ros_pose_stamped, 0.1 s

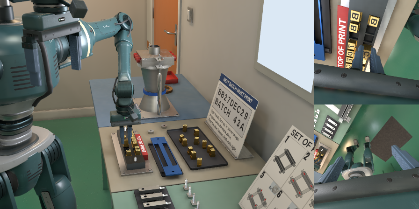R 370 -191 520, 0 0 -100, 0 -100 0, 110. L 182 353 65, -1 0 -100, -76 -65 0, 15. Base. Camera 887 -753 749, -42 82 -38, 89 46 0
right_pose: {position: {x: 0.3697, y: -0.1914, z: 0.5201}, orientation: {x: -1.000, y: 0.000, z: 0.000, w: 0.000}}
right_gripper: {position: 0.1100}
left_pose: {position: {x: 0.1823, y: 0.3528, z: 0.0653}, orientation: {x: -0.908, y: 0.418, z: 0.004, w: 0.001}}
left_gripper: {position: 0.0150}
base: {forward: 0.0000, left: 0.0000, turn_left: 0.000}

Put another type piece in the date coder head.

right_pose: {position: {x: 0.3696, y: -0.1916, z: 0.5201}, orientation: {x: -1.000, y: 0.000, z: 0.000, w: 0.000}}
left_pose: {position: {x: 0.1830, y: 0.3527, z: 0.0628}, orientation: {x: -0.908, y: 0.418, z: 0.003, w: 0.001}}
left_gripper: {position: 0.0000}
base: {forward: -0.0001, left: 0.0000, turn_left: 0.000}
